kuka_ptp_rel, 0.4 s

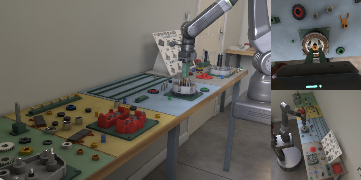R joints -32 25 107 0 48 32, 411 144 956, 0 0 -100, 0 -100 0, 19. Torso joints 465. Base. Camera -154 1511 1283, 51 -81 -27, -84 -54 3

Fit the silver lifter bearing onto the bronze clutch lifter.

PTP_REL {A1 12.37, A2 -3.44, A3 0.08, A4 0.01, A5 3.37, A6 -12.38}
GRIP(30.9)
